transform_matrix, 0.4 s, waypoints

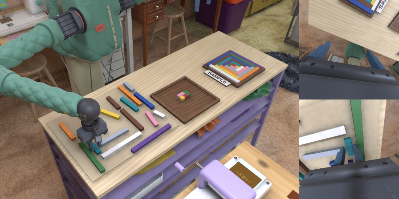R 728 -624 35, 0 0 -100, -18 -98 0, 26. L 629 301 292, 0 0 -100, 0 -100 0, 110. Camera 1384 -1063 983, -47 57 -67, 77 64 0
right matrix: 0.983 -0.183 -0.004 0.728 -0.183 -0.983 0.002 -0.624 -0.004 -0.002 -1.000 0.035; gripper: 0.026
left matrix: 1.000 0.001 0.001 0.629 0.001 -1.000 0.000 0.301 0.001 0.000 -1.000 0.292; gripper: 0.110

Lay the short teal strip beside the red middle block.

right matrix: 0.983 -0.182 -0.002 0.728 -0.182 -0.983 0.002 -0.624 -0.003 -0.002 -1.000 0.030
